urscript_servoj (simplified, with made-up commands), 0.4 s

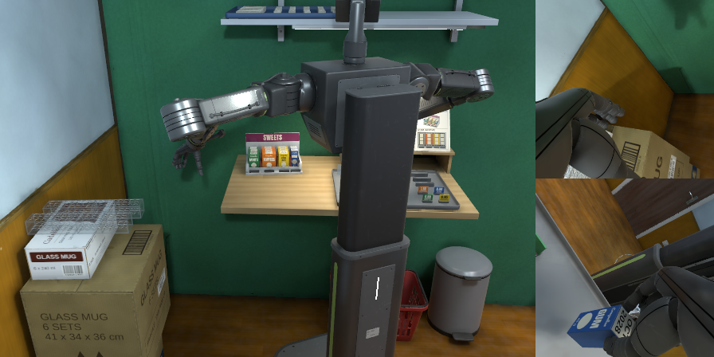R joints 20 85 -57 125 102 -75 -138, 219 -292 118, 8 25 -97, -96 29 -1, 15, tips 13 19 104, 13 57 105, 6 38 53, -8 35 47, -18 35 43. L joints 94 109 -121 134 33 -54 72, 342 429 181, 0 0 -100, -90 -43 0, 81, tips 13 10 103, 18 -89 104, 3 -90 105, -11 -90 102, -24 -88 86. Torso joints 839. Base. Camera -1159 724 802, 86 -33 -40, -36 -93 0
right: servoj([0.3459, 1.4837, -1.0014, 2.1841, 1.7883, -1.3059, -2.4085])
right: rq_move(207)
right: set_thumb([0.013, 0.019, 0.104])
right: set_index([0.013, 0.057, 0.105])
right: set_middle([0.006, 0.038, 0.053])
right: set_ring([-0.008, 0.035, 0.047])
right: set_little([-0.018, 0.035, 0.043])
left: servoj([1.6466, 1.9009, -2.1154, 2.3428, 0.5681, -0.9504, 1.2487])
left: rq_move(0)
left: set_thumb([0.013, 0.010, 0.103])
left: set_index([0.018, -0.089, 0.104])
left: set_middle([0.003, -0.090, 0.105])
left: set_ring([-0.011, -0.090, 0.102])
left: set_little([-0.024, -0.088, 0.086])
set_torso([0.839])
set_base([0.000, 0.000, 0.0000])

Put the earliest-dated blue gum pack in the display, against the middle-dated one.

right: servoj([0.4759, 1.3087, -0.8954, 2.1377, 1.8570, -1.2622, -1.9424])
right: rq_move(254)
right: set_thumb([0.014, 0.033, 0.101])
right: set_index([0.015, 0.044, 0.101])
right: set_middle([0.006, 0.038, 0.052])
right: set_ring([-0.009, 0.036, 0.047])
right: set_little([-0.018, 0.035, 0.042])
set_base([0.000, 0.000, -0.0001])
